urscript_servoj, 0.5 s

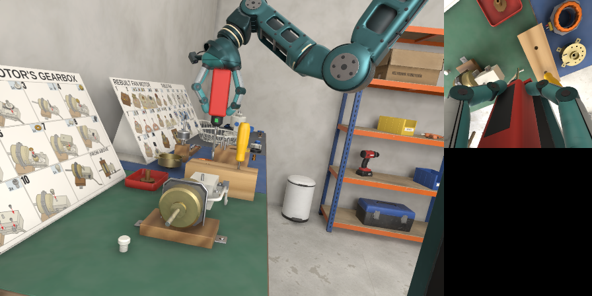R joints 29 18 105 35 -100 137, 465 -139 1029, -3 5 -100, -88 -48 0, 37, tips 0 -28 151, 18 10 150, -28 16 152. Torso joints 826. Camera 408 562 1077, 5 -98 -20, -99 -7 13
servoj([0.5114, 0.3195, 1.8262, 0.6163, -1.7400, 2.3850])
rq_move(191)
set_thumb([0.000, -0.028, 0.151])
set_index([0.018, 0.010, 0.150])
set_middle([-0.028, 0.016, 0.152])
set_torso([0.826])

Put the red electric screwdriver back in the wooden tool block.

servoj([0.6304, 0.4119, 1.6061, 0.6170, -1.6444, 2.2870])
rq_move(216)
set_thumb([0.000, -0.001, 0.138])
set_index([-0.010, -0.006, 0.131])
set_middle([0.004, -0.009, 0.131])
